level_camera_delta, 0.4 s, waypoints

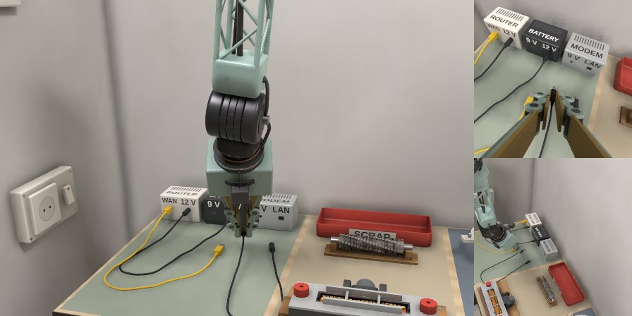R -3 460 1003, 1 84 55, 100 0 -2, 11. Camera 525, -1 29 96, 100 4 0

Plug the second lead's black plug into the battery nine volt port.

R412491577499532500489
